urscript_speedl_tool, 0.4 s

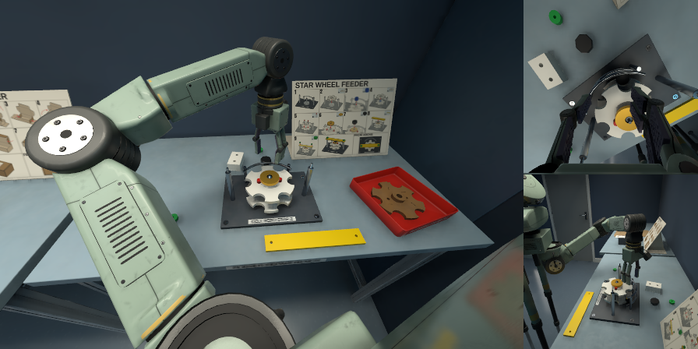R 21 320 438, 0 100 -1, 85 0 -53, 64. Base. Head -25 43. Camera 463, 0 69 73, 100 0 0

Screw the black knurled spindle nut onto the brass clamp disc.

speedl(in_tool([0.204, -0.118, 0.084, -0.01, -0.01, -1.42]), a=5)
rq_move(118)
set_base([0.000, 0.000, 0.000])
set_head([0.00, 0.00])
